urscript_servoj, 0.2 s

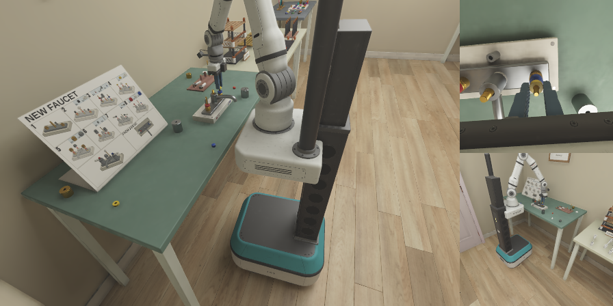R joints 37 17 128 0 34 -33, 376 -242 963, 1 -1 -100, -8 -100 1, 20. Torso joints 527. Base. Camera -61 795 1457, 29 -71 -64, -95 -31 -8
servoj([0.6537, 0.2973, 2.2372, -0.0032, 0.5964, -0.5700])
rq_move(210)
set_torso([0.527])
set_base([0.000, 0.000, 0.0000])

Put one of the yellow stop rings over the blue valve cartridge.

servoj([0.6536, 0.3292, 2.2478, -0.0033, 0.5527, -0.5695])
rq_move(216)
